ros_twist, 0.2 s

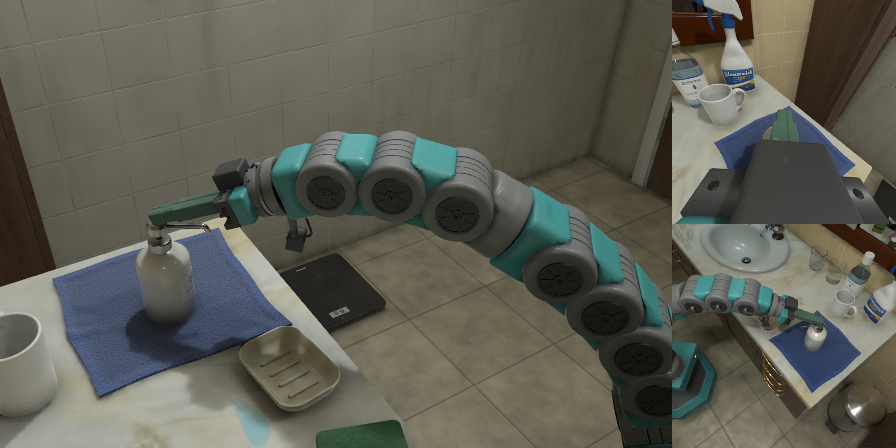R 781 41 959, 93 6 -36, 6 -100 0, 0. Camera 399 689 1457, 19 -79 -58, -97 -24 0

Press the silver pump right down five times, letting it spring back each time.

twist: {linear: {x: -0.005, y: 0.001, z: -0.032}, angular: {x: 0.00, y: 0.00, z: 0.00}}
gripper: {position: 0.000}
